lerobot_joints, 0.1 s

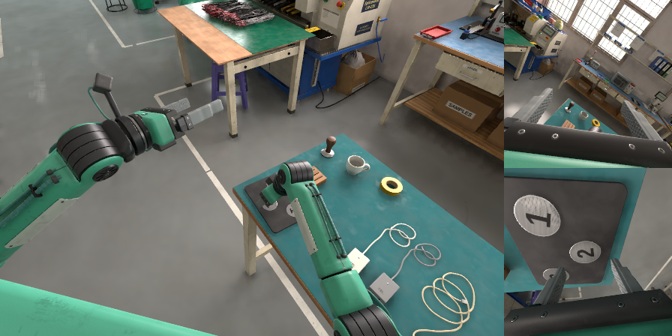R joints 26 -10 -26 75 14 -80 -25, 633 71 44, 24 33 -91, -81 59 0, 72. L joints 12 53 -10 140 35 -38 -129, 537 217 447, 85 -53 -7, -46 -80 39, 110. Torso joints 763. Camera 131 19 752, 65 14 -75, 21 -98 0
{"right_j1.pos": 25.9, "right_j2.pos": -9.8, "right_j3.pos": -26.3, "right_j4.pos": 74.7, "right_j5.pos": 13.6, "right_j6.pos": -79.9, "right_j7.pos": -25.1, "right_grip.pos": 66, "left_j1.pos": 11.6, "left_j2.pos": 53.0, "left_j3.pos": -10.1, "left_j4.pos": 139.9, "left_j5.pos": 35.3, "left_j6.pos": -38.1, "left_j7.pos": -129.4, "left_grip.pos": 100, "t1.pos": 763.4}

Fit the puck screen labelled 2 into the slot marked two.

{"right_j1.pos": 25.7, "right_j2.pos": -9.7, "right_j3.pos": -26.3, "right_j4.pos": 73.3, "right_j5.pos": 13.7, "right_j6.pos": -78.4, "right_j7.pos": -25.5, "right_grip.pos": 60, "left_j1.pos": 11.6, "left_j2.pos": 53.0, "left_j3.pos": -10.1, "left_j4.pos": 139.9, "left_j5.pos": 35.3, "left_j6.pos": -38.1, "left_j7.pos": -129.4, "left_grip.pos": 100, "t1.pos": 763.4}
